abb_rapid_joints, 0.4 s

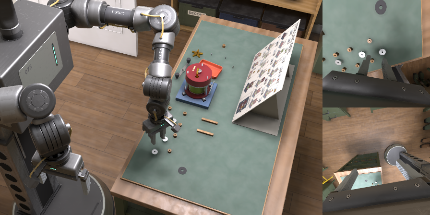R joints 158 38 -140 107 -78 46 -135, 440 -372 458, 0 0 -100, -99 -10 0, 110. L joints 96 12 -119 97 -62 3 143, 505 111 85, 0 -1 -100, -52 -85 0, 33. Torso joints 848. Base. Camera 868 -813 1418, -23 61 -76, 93 37 2
T_ROB_R: MoveAbsJ [157.7,37.8,-140.0,107.2,-78.0,45.9,-135.0], vmax, fine, tool0;
T_ROB_R: g_MoveTo 110.0;
T_ROB_L: MoveAbsJ [96.1,12.1,-118.9,97.4,-61.5,2.5,142.7], vmax, fine, tool0;
T_ROB_L: g_MoveTo 32.8;
Set_torso [848.2];
Set_base [0.0,0.0,0.0];

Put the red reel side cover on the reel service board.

T_ROB_R: MoveAbsJ [157.8,37.8,-140.1,106.9,-78.2,46.1,-135.4], vmax, fine, tool0;
T_ROB_L: MoveAbsJ [106.2,25.2,-121.9,103.7,-62.5,8.7,118.3], vmax, fine, tool0;
Set_torso [845.8];
